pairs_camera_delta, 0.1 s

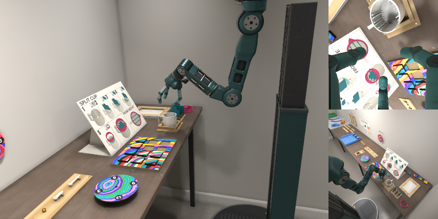R 12 -49 1421, -34 82 45, 15 52 -84, 69, tips 0 -43 152, 37 21 152, -37 21 152. Base. Camera 602, -6 -94 -33

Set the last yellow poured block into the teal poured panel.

position x=-2 y=+1 z=+2 rotation rx=-0.1 ry=+0.0 rz=-0.1 grip=+1 thumb thumb_x=+0 thumb_y=+1 thumb_z=+0 index index_x=+0 index_y=+0 index_z=+0 middle middle_x=+0 middle_y=+0 middle_z=+0 | base forward=+47 left=-2 turn_left=-3.9
